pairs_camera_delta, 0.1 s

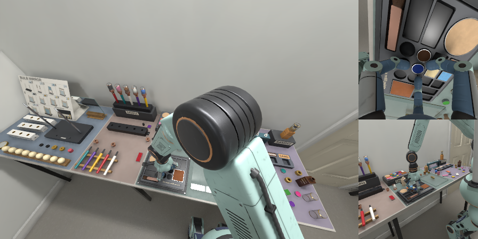R -78 284 677, 0 66 75, 36 -70 62, 37, tips 0 -27 133, 22 13 132, -22 13 132. Base. Camera 713, 0 -66 -75

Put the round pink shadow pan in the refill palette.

grip=+4 thumb thumb_x=+0 thumb_y=-2 thumb_z=+0 index index_x=+2 index_y=+1 index_z=+0 middle middle_x=-2 middle_y=+1 middle_z=+0 | base forward=+0 left=+0 turn_left=+0.0
